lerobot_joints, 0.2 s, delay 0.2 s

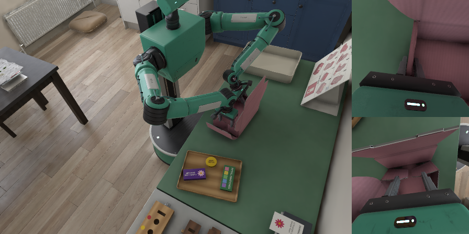R joints 105 35 -116 113 -84 65 -21, 510 -124 81, 0 7 -100, -100 -7 0, 61. L joints 101 21 -126 125 53 -78 116, 494 110 24, 49 18 -85, 8 -98 -16, 19. Torso joints 579. Base. Camera 944 -819 1135, -49 40 -77, 72 68 -11
{"right_j1.pos": 104.9, "right_j2.pos": 35.5, "right_j3.pos": -116.2, "right_j4.pos": 113.4, "right_j5.pos": -83.8, "right_j6.pos": 65.4, "right_j7.pos": -20.5, "right_grip.pos": 55, "left_j1.pos": 101.1, "left_j2.pos": 21.4, "left_j3.pos": -126.1, "left_j4.pos": 125.2, "left_j5.pos": 53.0, "left_j6.pos": -78.2, "left_j7.pos": 116.0, "left_grip.pos": 17, "t1.pos": 579.5, "forward.pos": 0.0, "left.pos": 0.0, "turn_left.pos": 0.0}

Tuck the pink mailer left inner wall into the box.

{"right_j1.pos": 104.3, "right_j2.pos": 35.2, "right_j3.pos": -116.6, "right_j4.pos": 113.1, "right_j5.pos": -84.0, "right_j6.pos": 65.1, "right_j7.pos": -20.6, "right_grip.pos": 57, "left_j1.pos": 99.8, "left_j2.pos": 20.5, "left_j3.pos": -126.9, "left_j4.pos": 124.1, "left_j5.pos": 51.3, "left_j6.pos": -78.6, "left_j7.pos": 116.9, "left_grip.pos": 26, "t1.pos": 577.7, "forward.pos": 0.0, "left.pos": 0.1, "turn_left.pos": 0.0}
